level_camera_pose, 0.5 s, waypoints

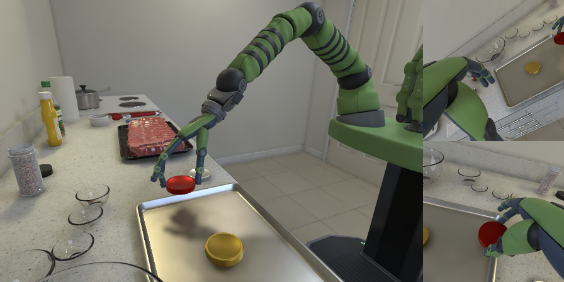R -31 267 504, 8 94 -33, -96 -2 -29, 74, tips 16 43 148, 26 142 130, 7 121 148. L 294 58 294, 0 100 0, 92 0 39, 118, tips 15 27 141, 23 -110 144, 6 -110 144. Camera 1243, 0 33 94, 100 -1 0
R492567376508594467404498471074t500500500i500500500m500500500 L573514324500600500592500539118t500500500i500500500m500500500

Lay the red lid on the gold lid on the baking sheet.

R511566348507594467404497471059t500505499m500493501
